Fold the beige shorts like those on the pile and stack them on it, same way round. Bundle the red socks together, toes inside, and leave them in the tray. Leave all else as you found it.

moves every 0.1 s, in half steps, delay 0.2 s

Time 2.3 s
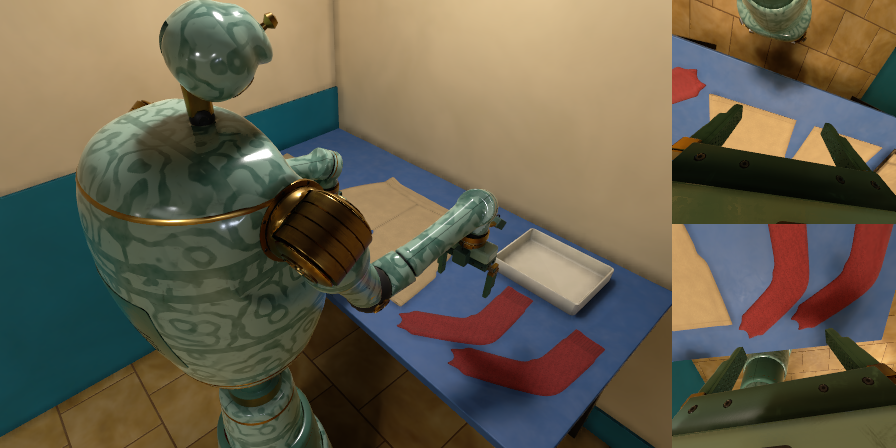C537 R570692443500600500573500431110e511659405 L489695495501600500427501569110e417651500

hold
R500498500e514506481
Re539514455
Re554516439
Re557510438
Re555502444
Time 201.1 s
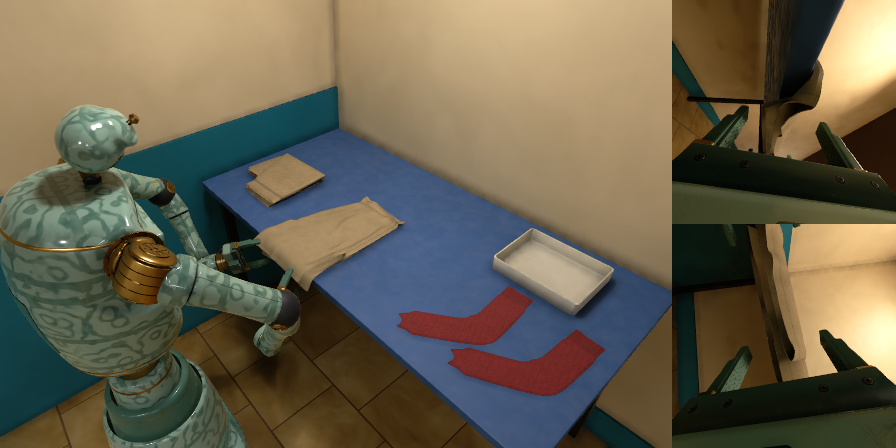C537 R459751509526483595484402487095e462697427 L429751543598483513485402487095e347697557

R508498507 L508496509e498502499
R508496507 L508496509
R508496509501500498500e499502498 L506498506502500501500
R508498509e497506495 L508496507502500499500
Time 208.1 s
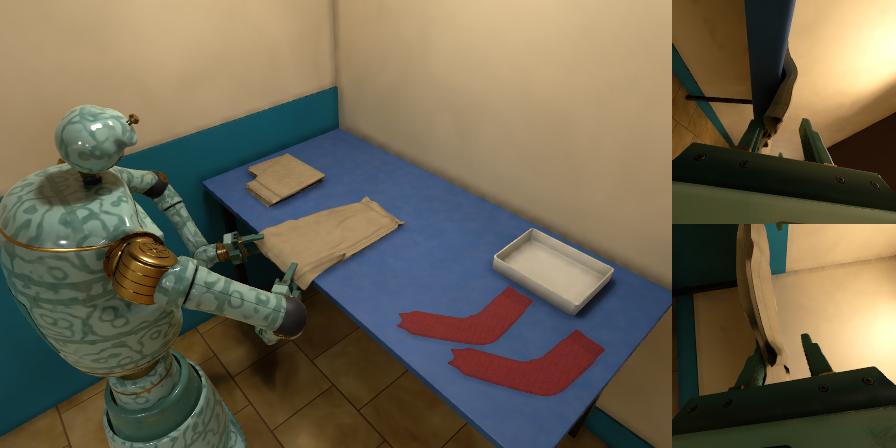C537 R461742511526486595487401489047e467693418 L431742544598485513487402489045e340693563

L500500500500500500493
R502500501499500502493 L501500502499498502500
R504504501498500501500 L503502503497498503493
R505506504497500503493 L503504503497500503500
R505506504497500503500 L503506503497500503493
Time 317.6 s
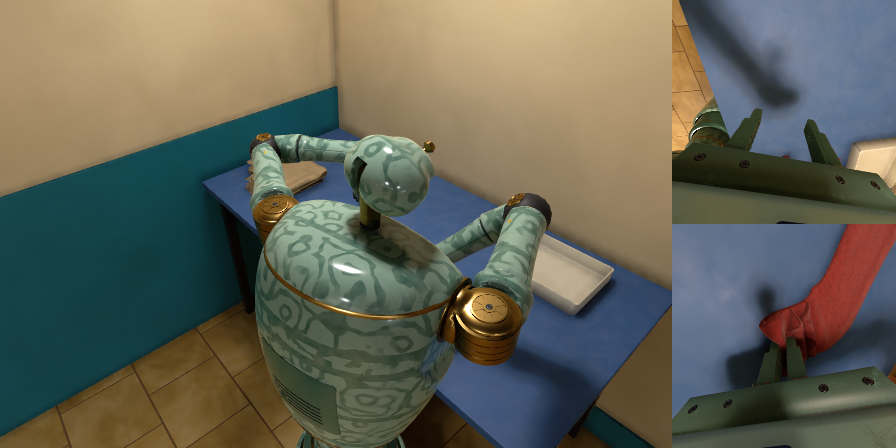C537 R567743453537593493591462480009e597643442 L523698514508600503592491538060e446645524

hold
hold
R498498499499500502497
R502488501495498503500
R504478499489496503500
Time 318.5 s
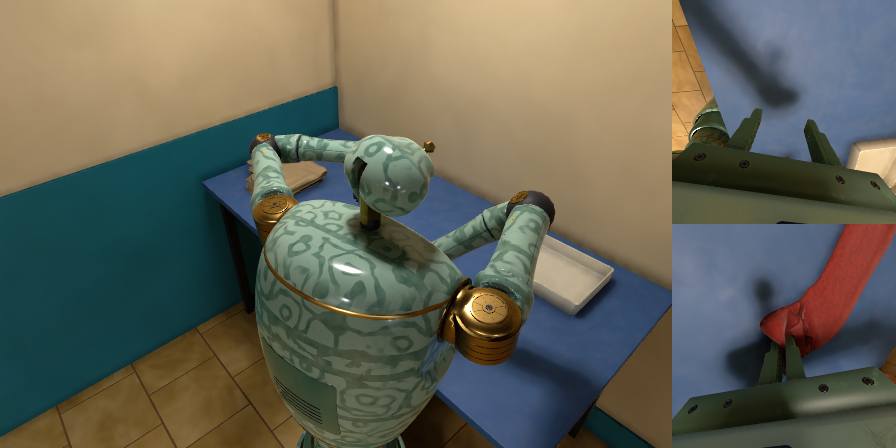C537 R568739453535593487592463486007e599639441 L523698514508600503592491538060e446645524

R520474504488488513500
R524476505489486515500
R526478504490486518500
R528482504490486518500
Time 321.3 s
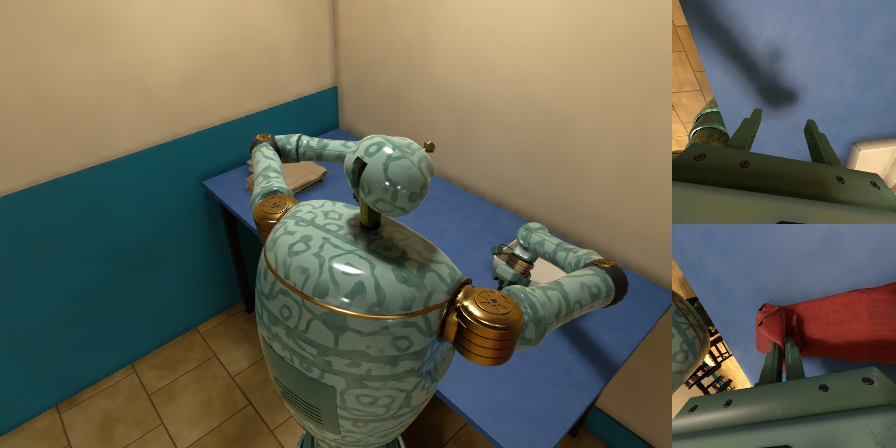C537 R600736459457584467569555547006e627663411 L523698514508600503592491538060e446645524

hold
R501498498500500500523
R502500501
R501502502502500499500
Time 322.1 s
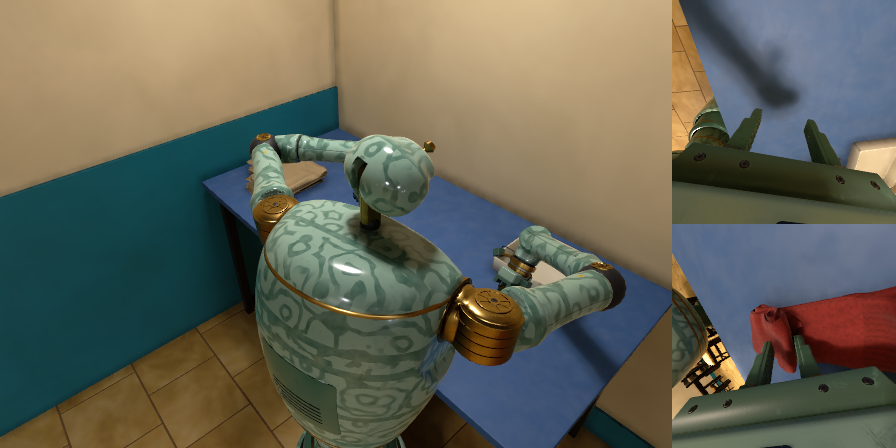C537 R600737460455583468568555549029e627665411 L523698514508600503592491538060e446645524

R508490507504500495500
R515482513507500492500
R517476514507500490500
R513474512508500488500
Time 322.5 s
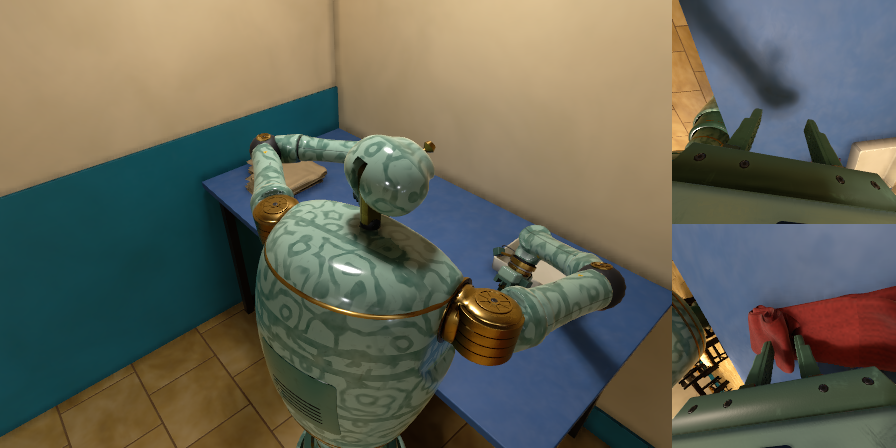C537 R602736461458585469569552550029e627663410 L523698514508600503592491538060e446645524

R506468506511502485500
R501466502514502483500
R501464498514504483500
R499466498512504483500
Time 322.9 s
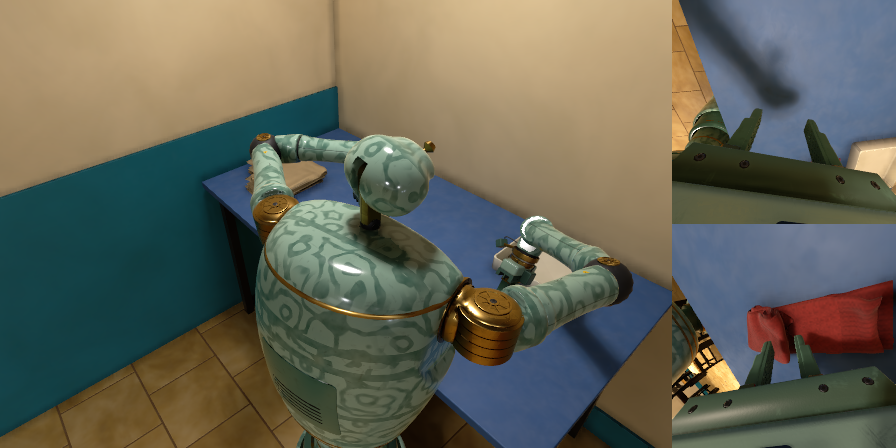C537 R604732463465590474573544552029e629660409 L523698514508600503592491538060e446645524

R495472496512504481500
R494480494512504481500
R490488491512504481500
R488492490513504479500
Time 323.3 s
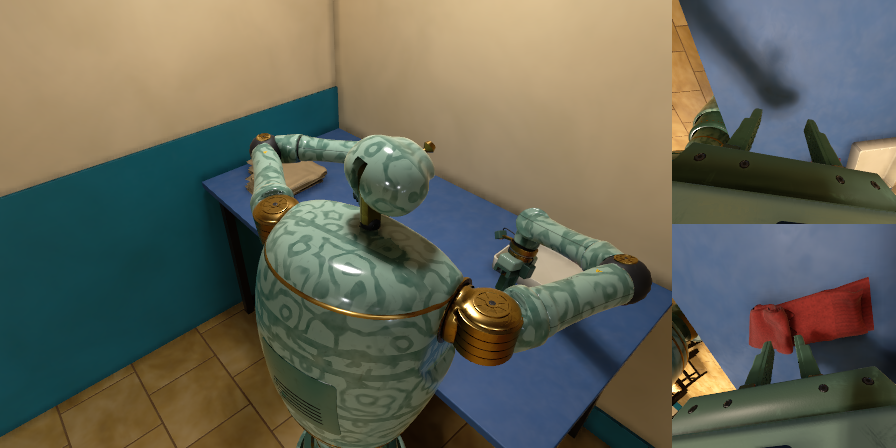C537 R604724463478597485580526554029e632652403 L523698514508600503592491538060e446645524

R483492486513504479500
R480492483513506479500
R477494480512506481500
R475496478512504481500
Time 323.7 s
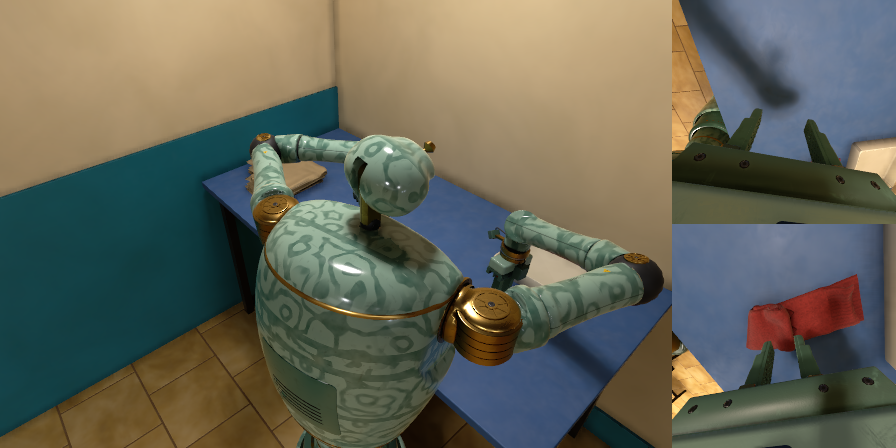C537 R601723461493600495585509553029e633649399 L523698514508600503592491538060e446645524

R473496477512504483500
R472496477509504484500
R472496477509504486500
R473498479509504486500
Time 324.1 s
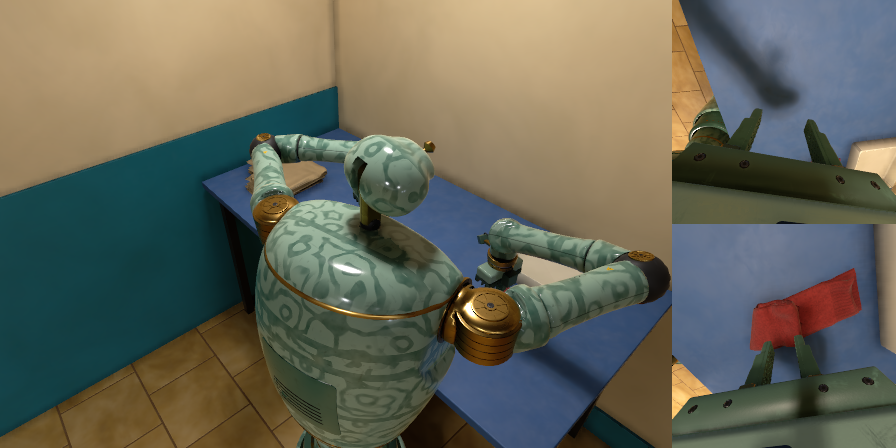C537 R596722456507600504587492549029e633646399 L523698514508600503592491538060e446645524

R476498482506504487500
R480498483505502489500
R488498490
R495500494501500498500
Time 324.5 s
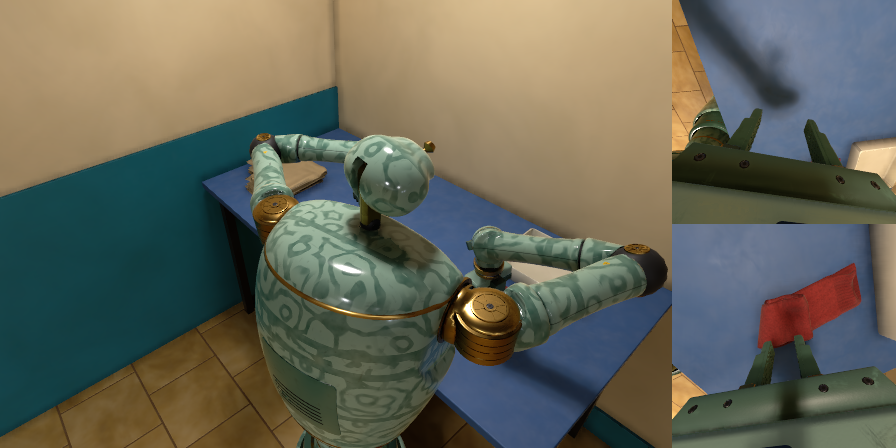C537 R591722453516598509587482546029e632644401 L523698514508600503592491538060e446645524

hold
hold
R494506498501506498518
R490516499501510496500
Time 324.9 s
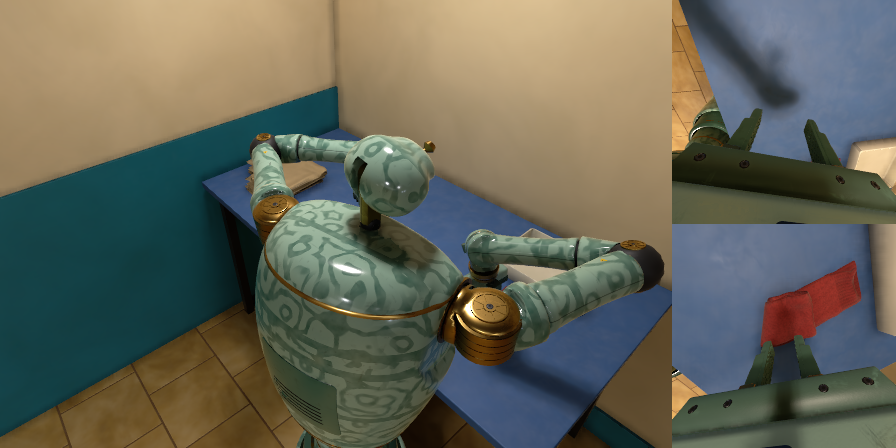C537 R589722451518598510586479546029e632644403 L523698514508600503592491538060e446645524

R487528500501514496500
R490534499502518494500
R492540498502520494500
R496544499504520495500
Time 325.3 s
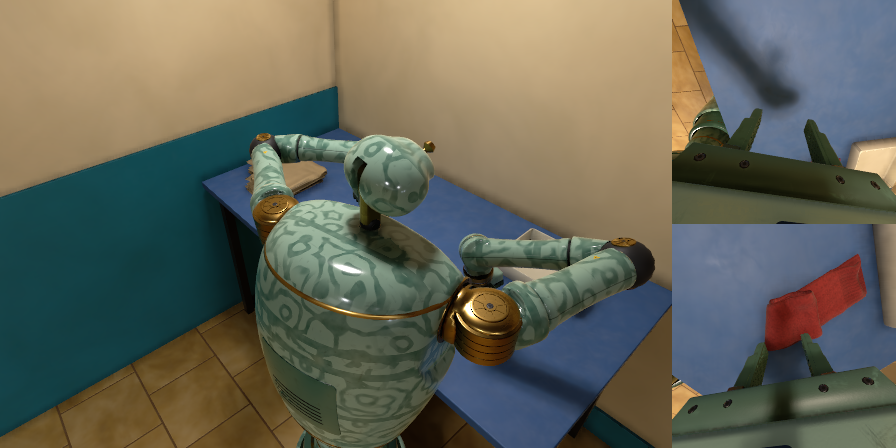C537 R587727451522597509590476537047e630646408 L523698514508600503592491538060e446645524

R498546499502514494500
R502544501501508496500
R506540500
R506536500
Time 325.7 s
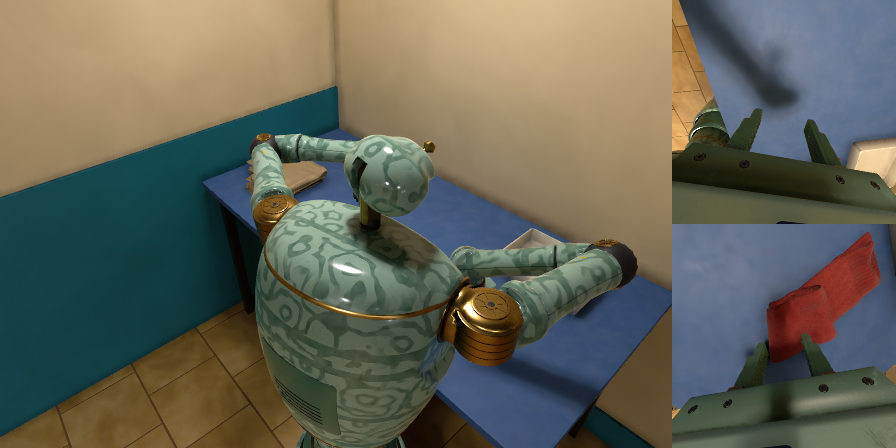C537 R587735451526596507592473527047e628651412 L523698514508600503592491538060e446645524

R504520499
hold
hold
hold
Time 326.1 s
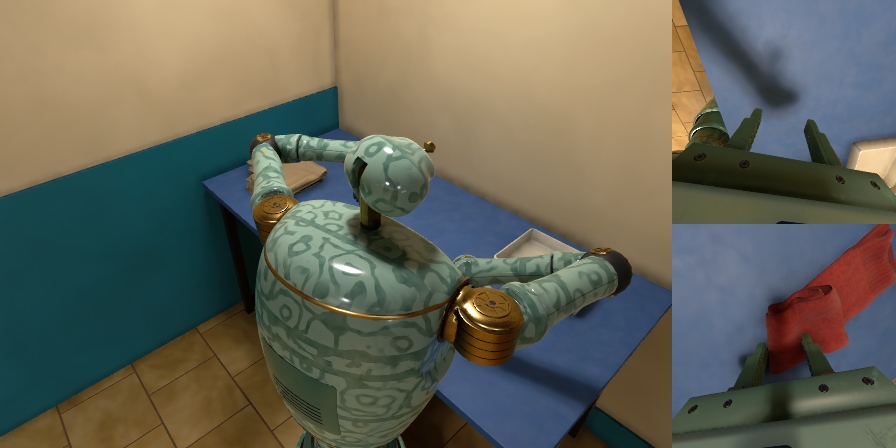C537 R588741452527596507592472526047e627656412 L523698514508600503592491538060e446645524

R500500500
hold
R500502500
hold
R500502500
R500504500
hold
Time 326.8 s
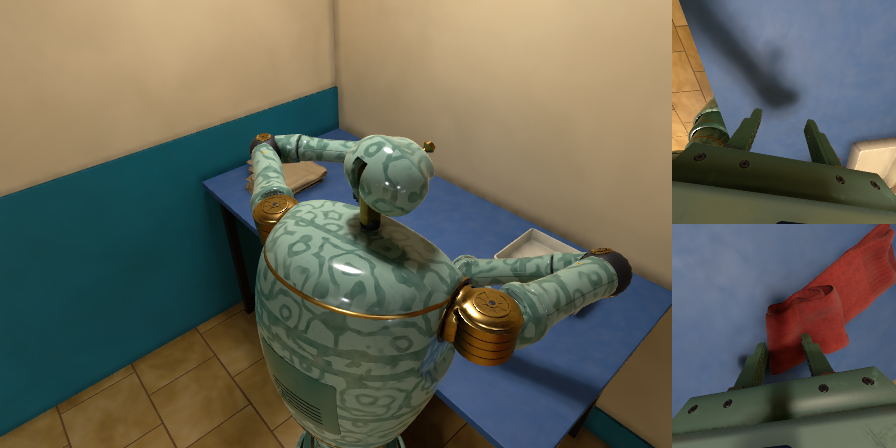C537 R588742452527596507592473526047e627657412 L523698514508600503592491538060e446645524

R501502498
R501502498
hold
hold
R500502500
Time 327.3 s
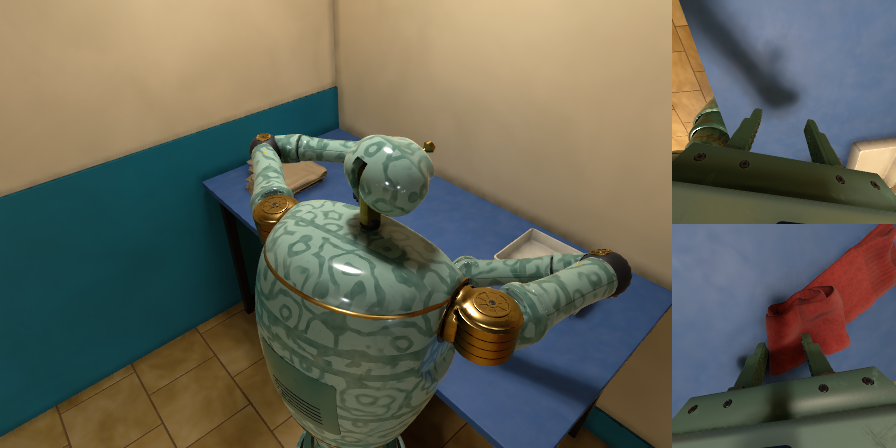C537 R588742452526596507592473526047e627657412 L523698514508600503592491538060e446645524

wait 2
R500502500500500500497
R502502501
R502500501500500500497
R504500501
R504502499500500500497
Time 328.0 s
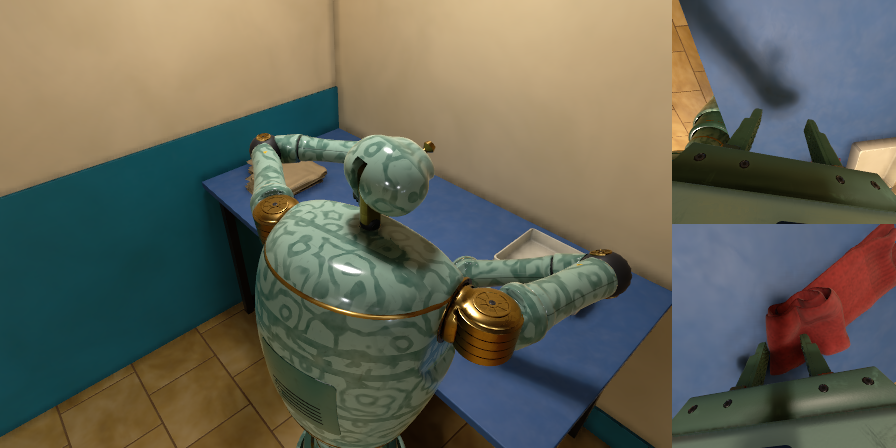C537 R588743452526596507592473527041e627657412 L523698514508600503592491538060e446645524

hold
R502500501500500500497
R504500501
R504500501500500500497
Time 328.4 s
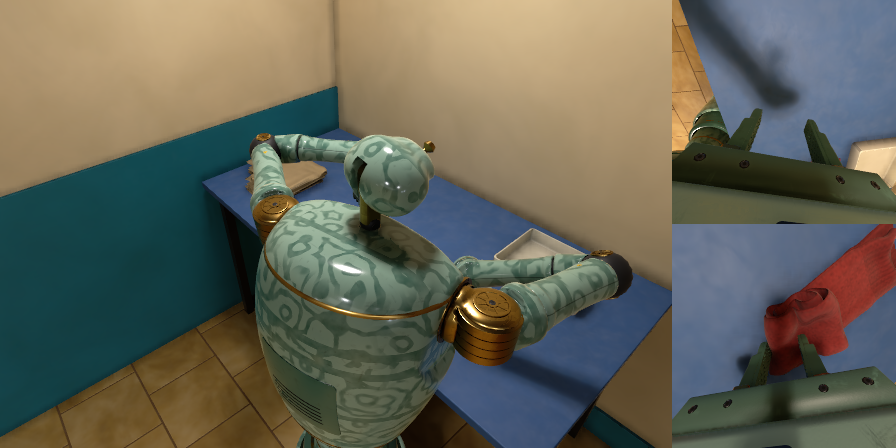C537 R589743452526596507592473527036e628657411 L523698514508600503592491538060e446645524

R502502499501500498500
R502502499501500498497
R502502501501500498500
R502500501501500498497
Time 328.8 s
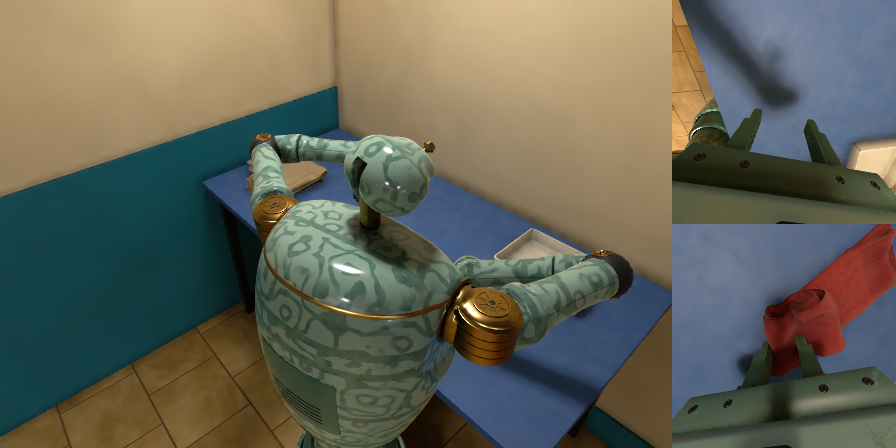C537 R590743452527596507592472527033e628657411 L523698514508600503592491538060e446645524

R502502501501500496500
R502502499501500496497
R502502499502500494500
R502502501502500494497
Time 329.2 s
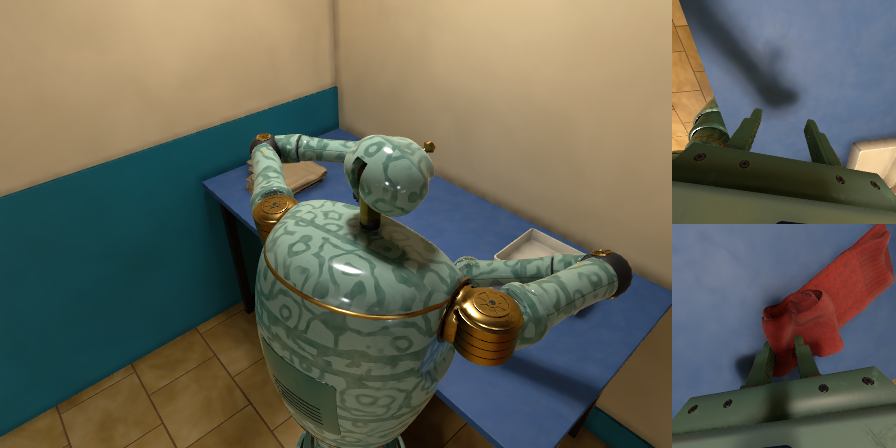C537 R590743452529595508591470526026e627657412 L523698514508600503592491538060e446645524

R502502501502500494500
R502500501502500494497
R502502501502502492500
R502502501503500490497
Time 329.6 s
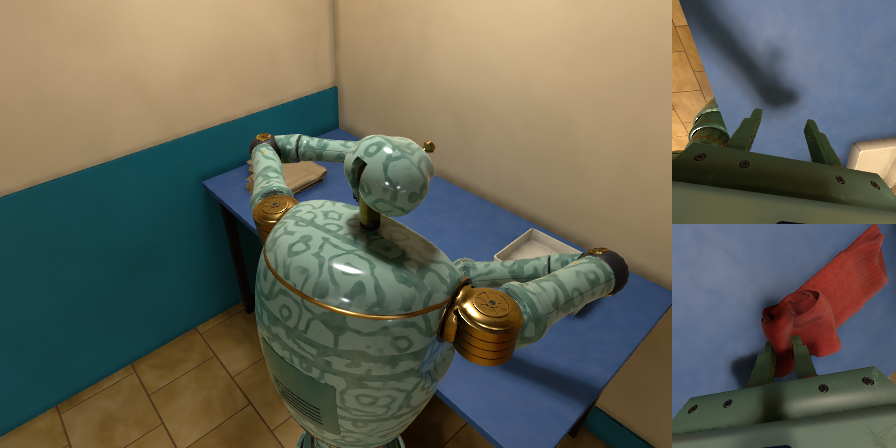C537 R591743452533594509590466526024e626657413 L523698514508600503592491538060e446645524

R500502500503500490500
R502502499502500492497
hold
R500502500501500498497
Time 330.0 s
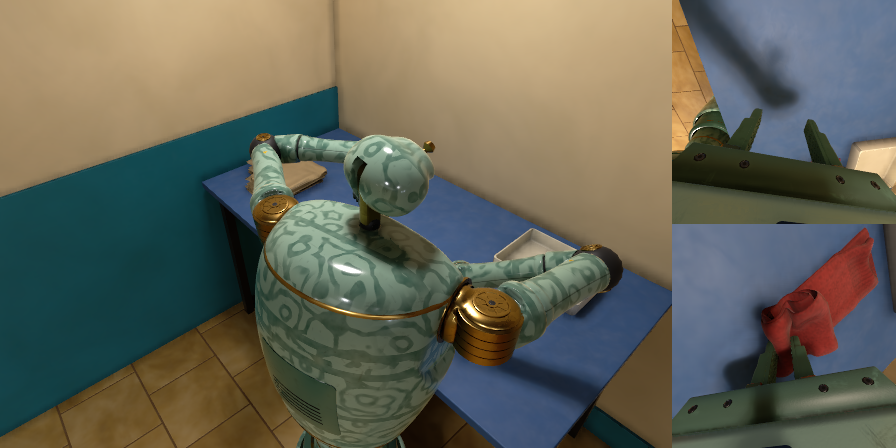C537 R591743453539591511588459525018e624657416 L523698514508600503592491538060e446645524

hold
R500502500500500500497
hold
hold
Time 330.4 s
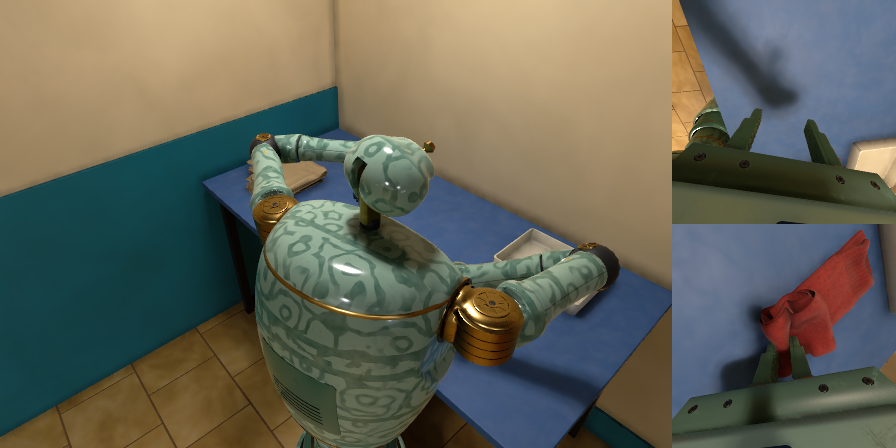C537 R591743453541591512587457525016e624657417 L523698514508600503592491538060e446645524

R499502498499500502494
hold
R498504499500500500496
R500502500
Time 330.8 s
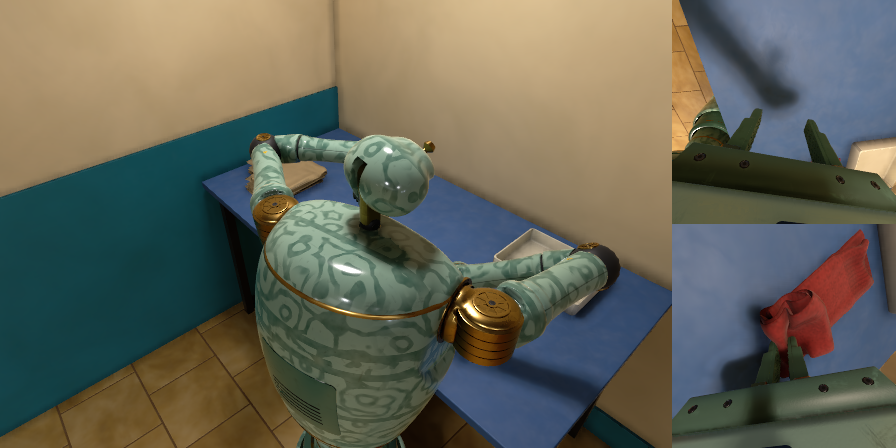C537 R591742452541591512587458525012e624657417 L523698514508600503592491538060e446645524

R500494500496498501500
R501484502489496501500
R505478506487496500496
R508474507486494498500
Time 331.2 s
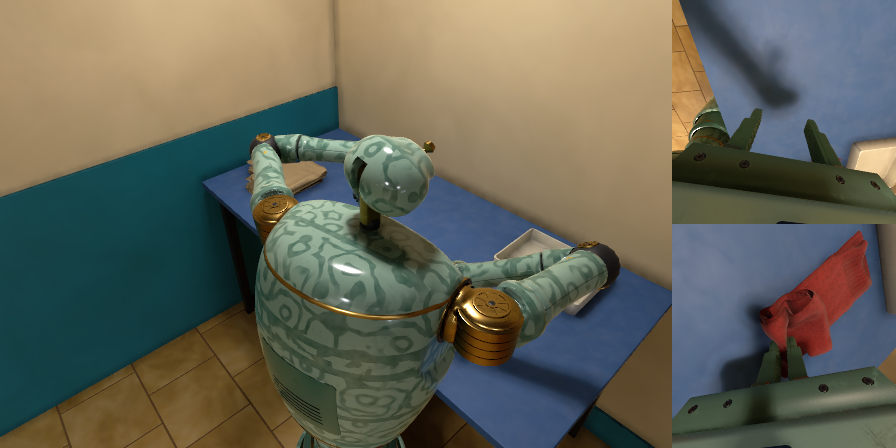C537 R592742453541591510587458527010e624656417 L523698514508600503592491538060e446645524

R510474507485492500497
R510476509485492502500
R513478512486490504500
R516478515485488508500
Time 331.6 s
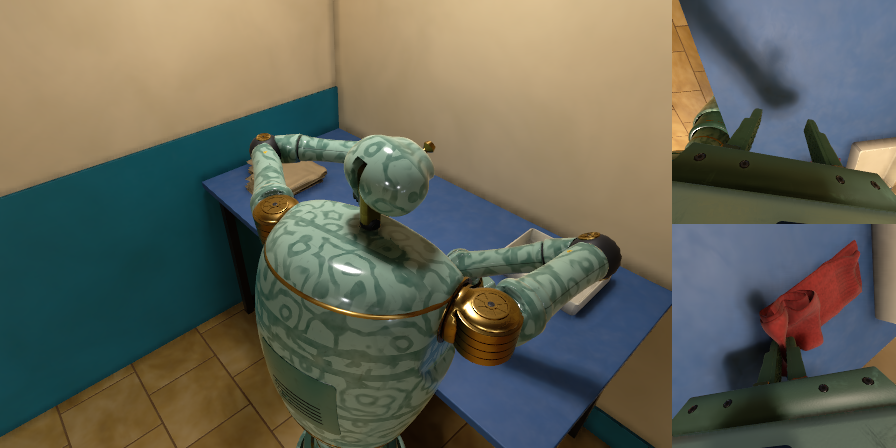C537 R593737454541591503585461535009e624652418 L523698514508600503592491538060e446645524

R519480514484486510500
R521482515484486510500
R521484519486486510500
R523486520486486512500
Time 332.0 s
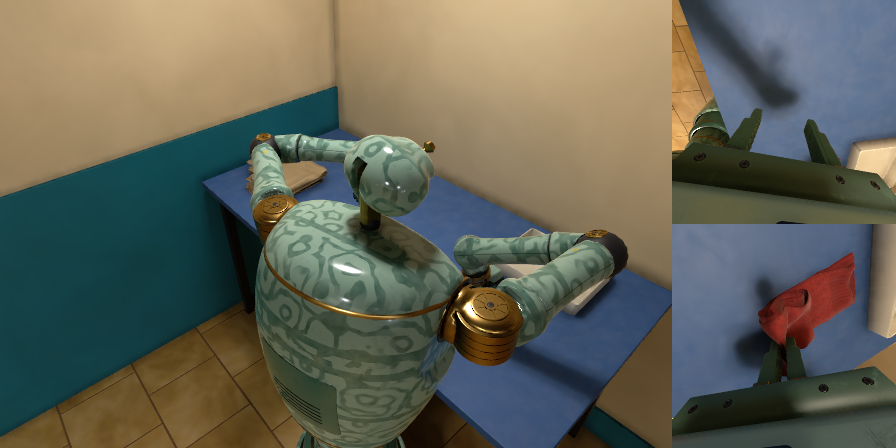C537 R597732457535593496584470546008e625649416 L523698514508600503592491538060e446645524

R523488520485484514497
R524490518485484516500
R524492518485484516500
R523494520486482517500
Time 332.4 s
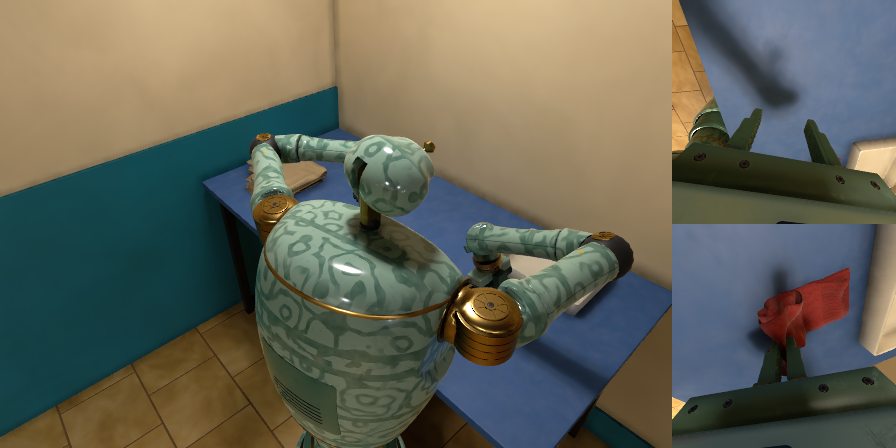C537 R602730461527596489580484558008e626648414 L523698514508600503592491538060e446645524

R523498520486482517500
R523500520486484517500
R521500519488484517500
R521500519488484517500
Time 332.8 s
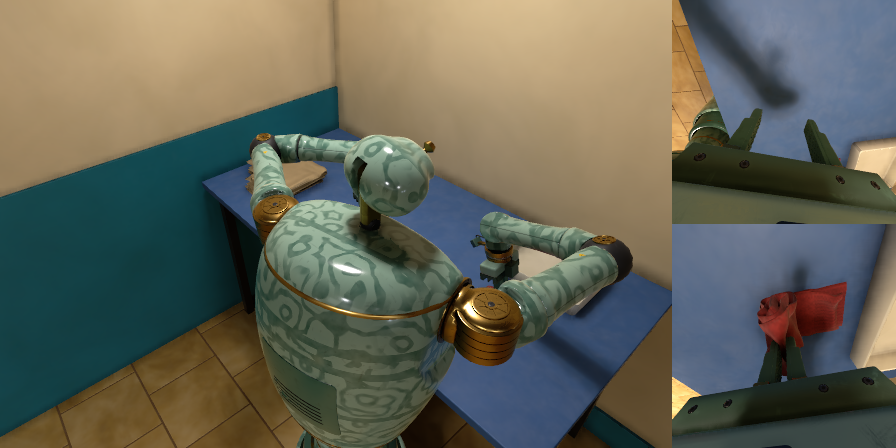C537 R608729466515597480572503569008e626651415 L523698514508600503592491538060e446645524

R522500517489484515500
R522500517489484515500
R522504517491484516500
R521506519493486517500
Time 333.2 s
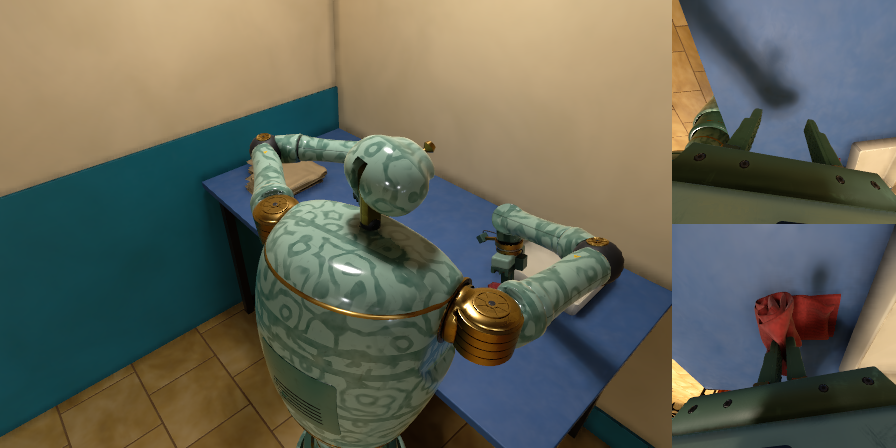C537 R612729469507596474564515575008e625653417 L523698514508600503592491538060e446645524

R518510516495486517500
R516510515495488517500
R514512510495490515500
R512512510498490514500
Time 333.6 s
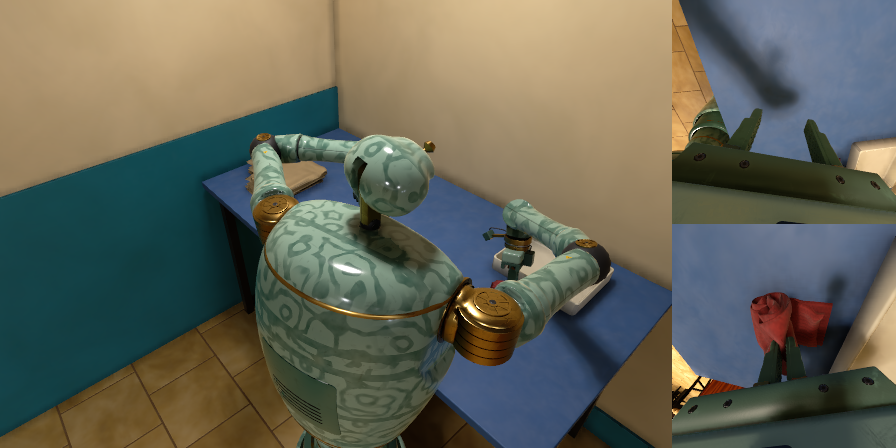C537 R616731473498595469553527580008e622658420 L523698514508600503592491538060e446645524

R508514507500492515500
R506512506500494515500
R505512504500496515500
R505512504501496511497
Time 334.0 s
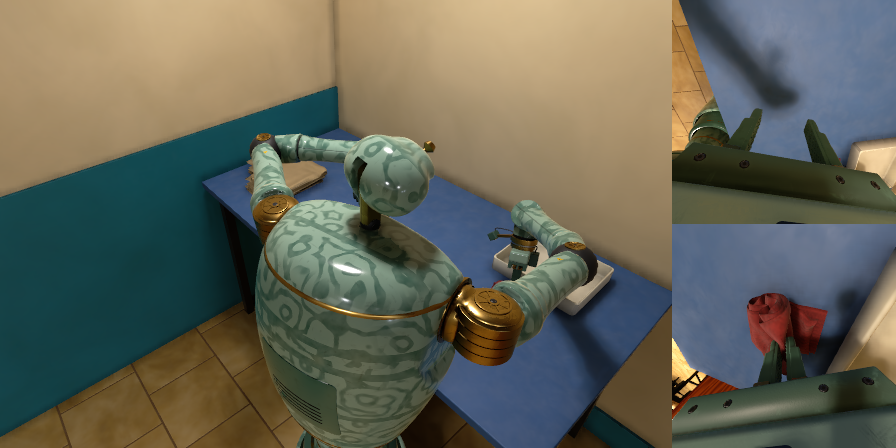C537 R618734475488593466544535583008e617663424 L523698514508600503592491538060e446645524

R502508501500498506500
hold
hold
hold
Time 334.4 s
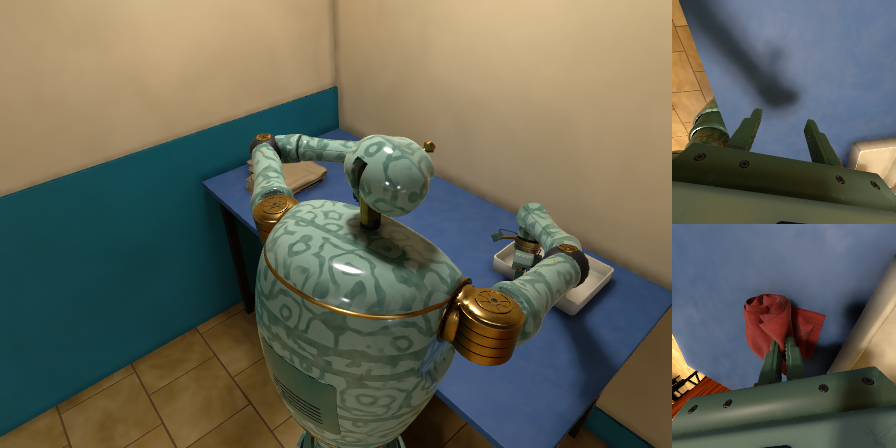C537 R619735476483593466541538583008e616665426 L523698514508600503592491538060e446645524

hold
hold
hold
R501500498
hold
R501500498
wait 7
R502502501502500501500
R504504501502502499500
R504506501505504497500
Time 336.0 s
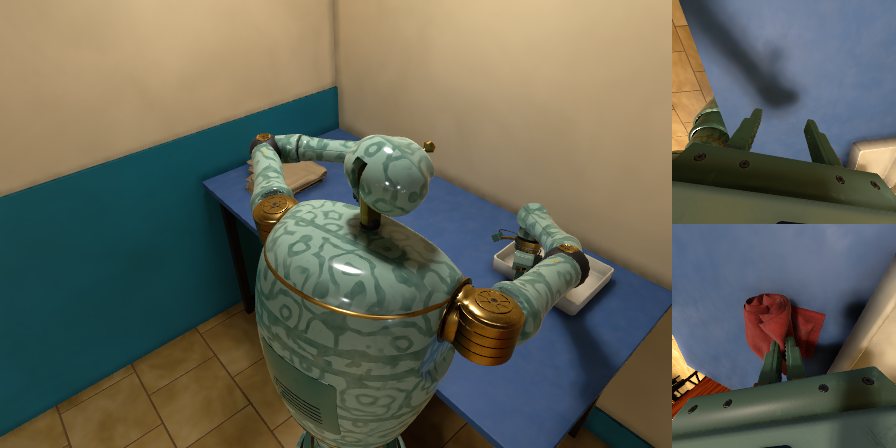C537 R619736476483593466541538583008e616665426 L523698514508600503592491538060e446645524

R504508501505506497500
R506510502505506497500
R505510504505506497500
R503510503505504497500
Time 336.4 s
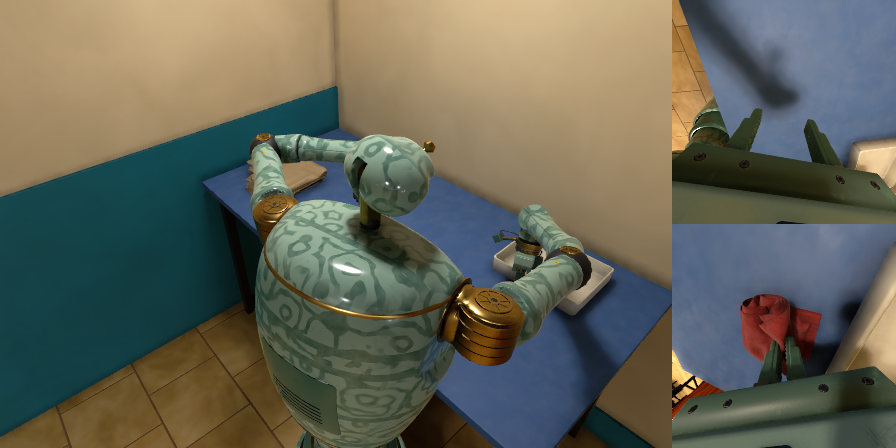C537 R620737476484594469544535583008e617666424 L523698514508600503592491538060e446645524

R502508501505504497500
hold
hold
hold
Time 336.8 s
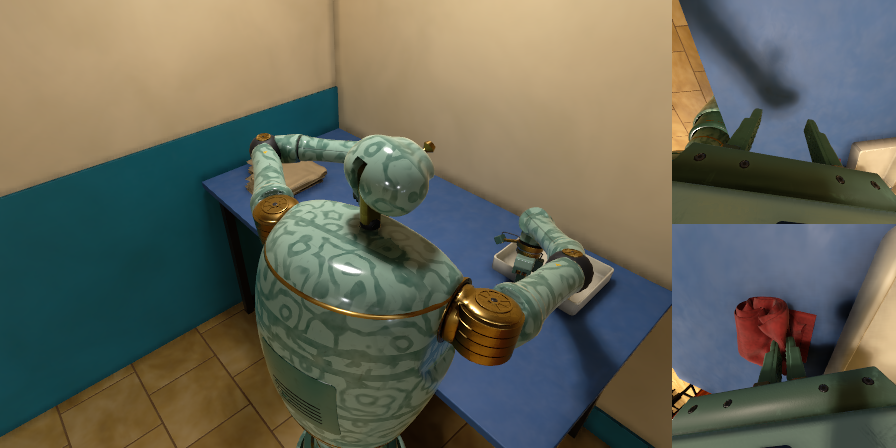C537 R621739477484595473547531582008e618667423 L523698514508600503592491538060e446645524

R502500501500500500516
hold
hold
hold
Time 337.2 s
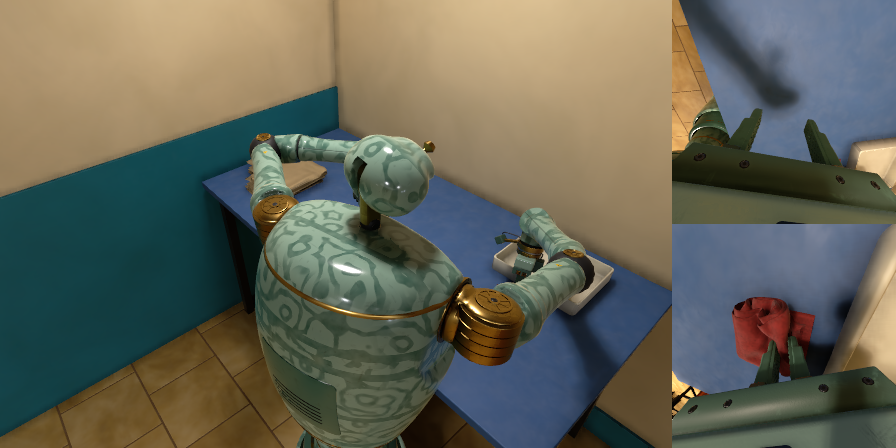C537 R621739477484595473548531582023e618667423 L523698514508600503592491538060e446645524

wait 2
R501498498
R502490501502500499500
R505480504505500497500
R505470506505500497500
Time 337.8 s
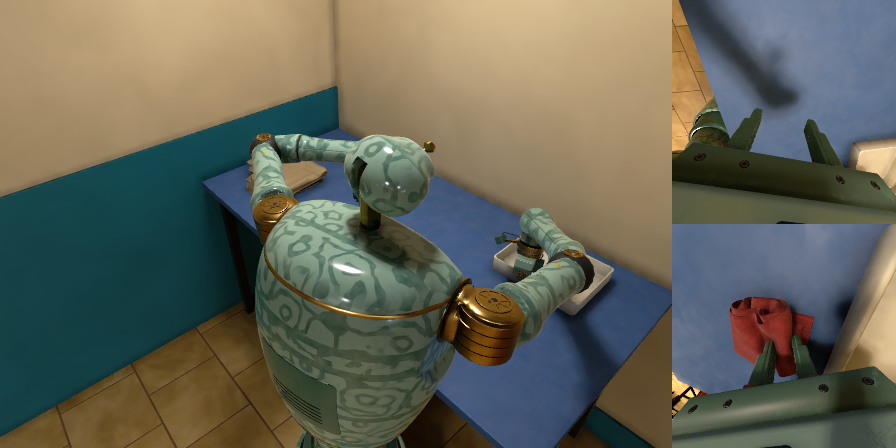C537 R621739477485595473548531582024e618666423 L523698514508600503592491538060e446645524

R505466506507500496500
R503466505510496495500
R501468502510494495500
R500470500510492495500
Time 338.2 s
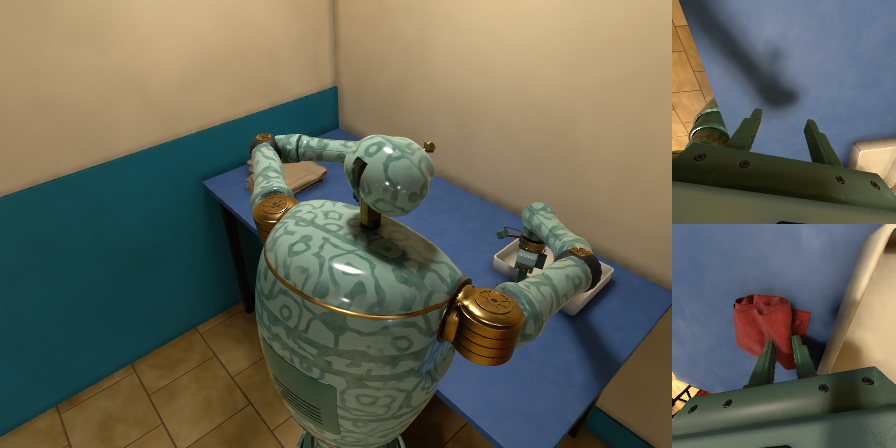C537 R622734478487596477548526584024e620663421 L523698514508600503592491538060e446645524

R497474497510494495500
R495478494510494495500
R495482494507496496500
R497490497504498499500
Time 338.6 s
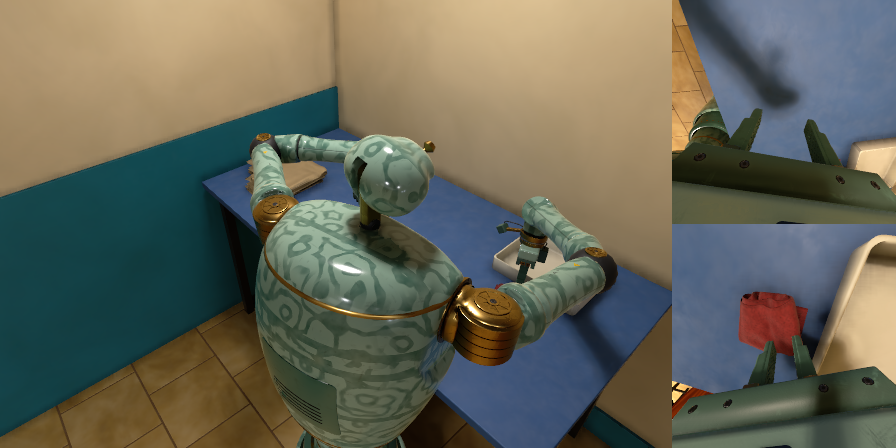C537 R622727478492599485545517588024e625659415 L523698514508600503592491538060e446645524

hold
hold
R499498498502494499540
R497494497503486497540
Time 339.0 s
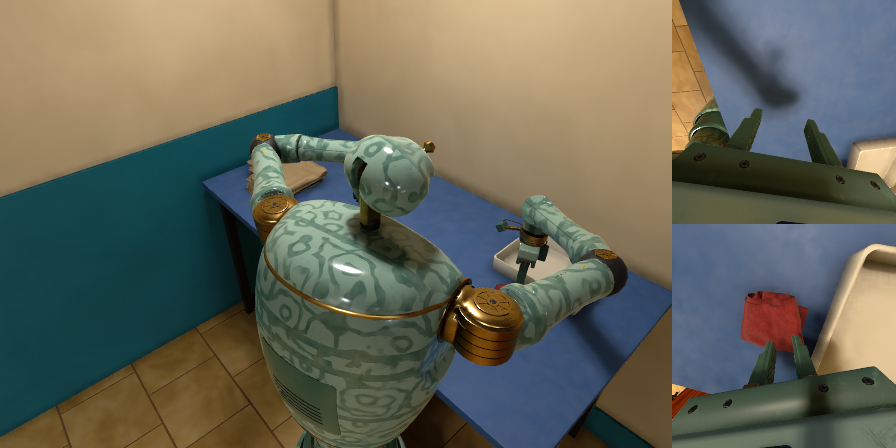C537 R622726478494599488544514589024e626658413 L523698514508600503592491538060e446645524

R495492496506482495540
R495492496506482495540
R495494496507480496540
R495492496508478494516e509492486
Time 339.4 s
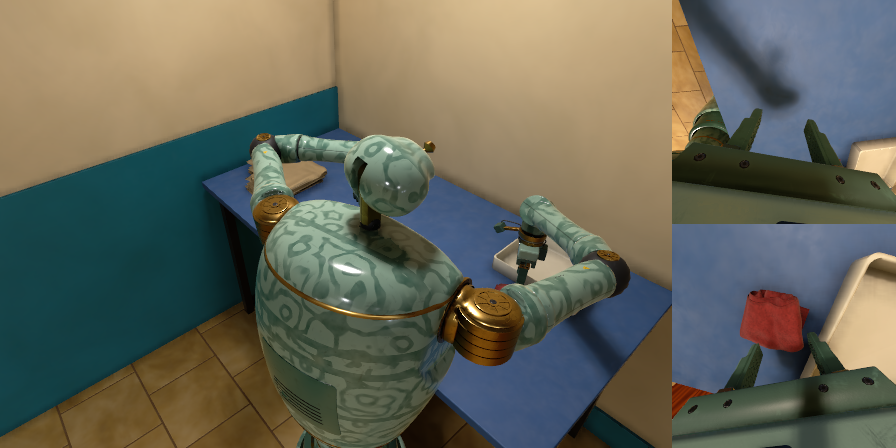C537 R621725477497599490535510593078e628658411 L523698514508600503592491538060e446645524

R493492496508476494500
R494492494509474492500
R492492493511472493500
R492492493511470493500
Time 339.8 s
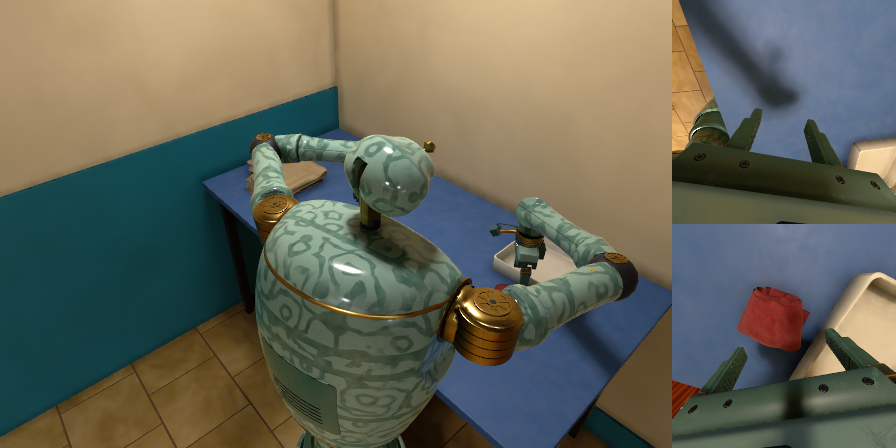C537 R620723476503600496520504598109e629657408 L523698514508600503592491538060e446645524

R490494493511470493500
R490496493511470493500
R490498493509468492500
R490498493505468491500
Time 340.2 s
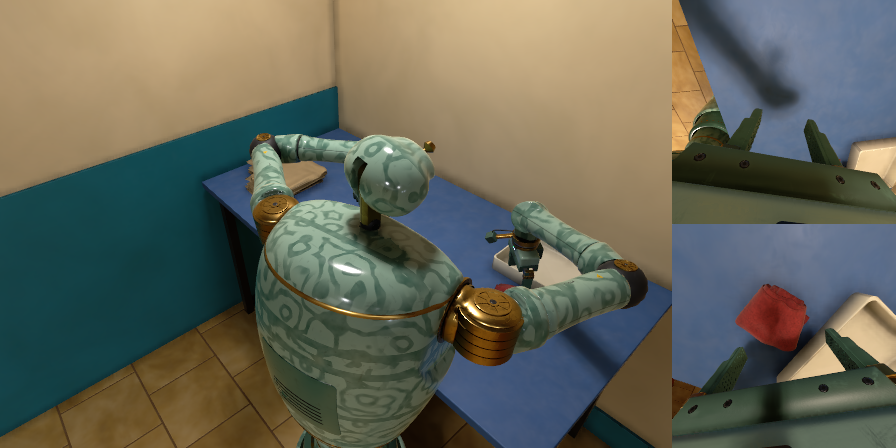C537 R618722475508600505498495600109e632658403 L523698514508600503592491538060e446645524

R488498490504468489500
R488498490504468489500
R489500488502470488500
R488500490502470488500
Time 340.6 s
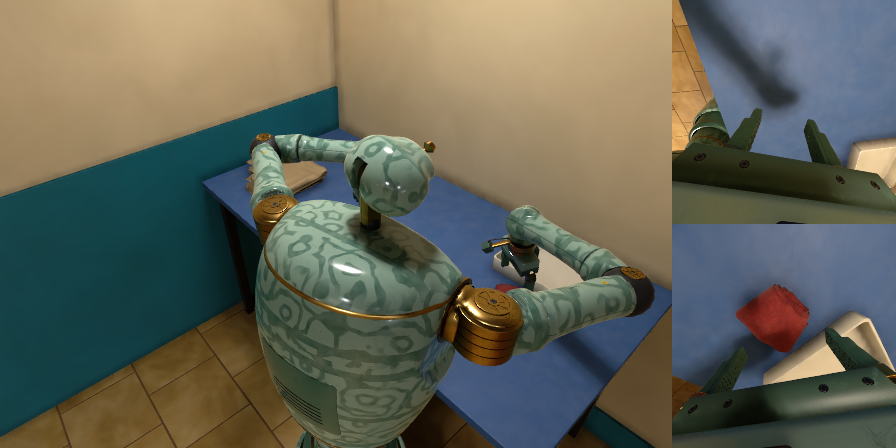C537 R616722474514598511474493596109e633659399 L523698514508600503592491538060e446645524

R488502490502472488500
R489502488502474488500
R491502489501474490500
R490502491501476490500
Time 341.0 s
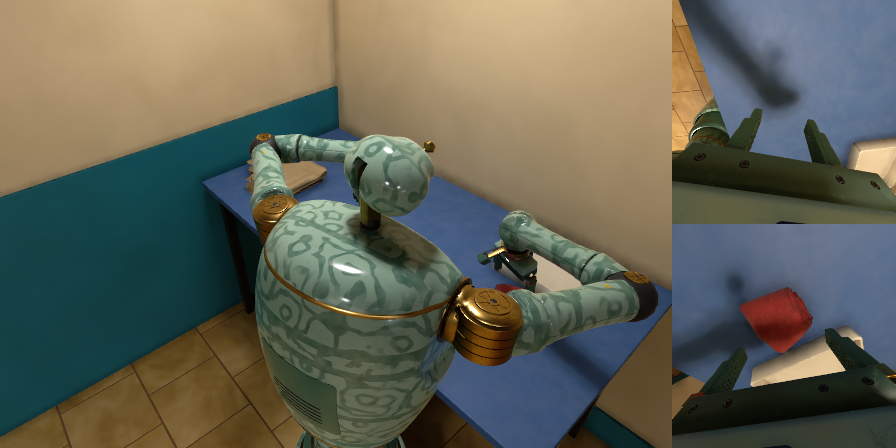C537 R614722472519597515456494590109e633659398 L523698514508600503592491538060e446645524

R490502493500478492500
R490502491500480492500
R492502491502484492500
R494502494502486494500
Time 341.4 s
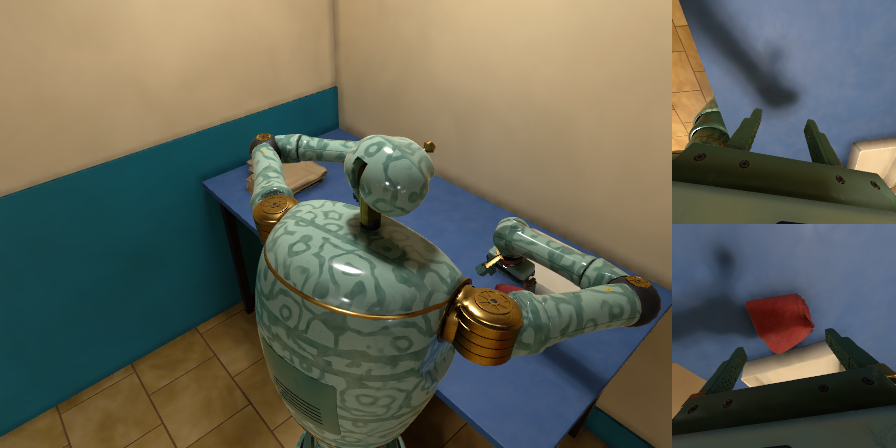C537 R612723470523595520441498581109e633660396 L523698514508600503592491538060e446645524

hold
hold
R498498499500500500500
hold
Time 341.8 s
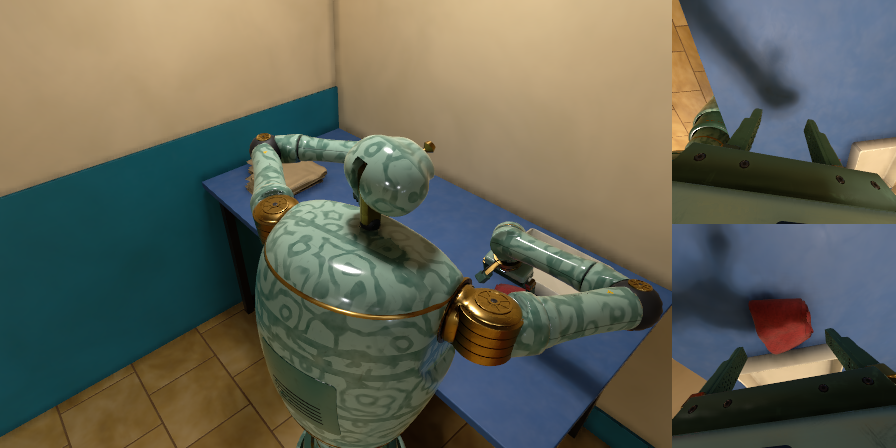C537 R611723469525594523433500574109e634661395 L523698514508600503592491538060e446645524

R501500498
R502510501501498498500
R504518501499496498500
R505526504498494499500
R506530506498494499500
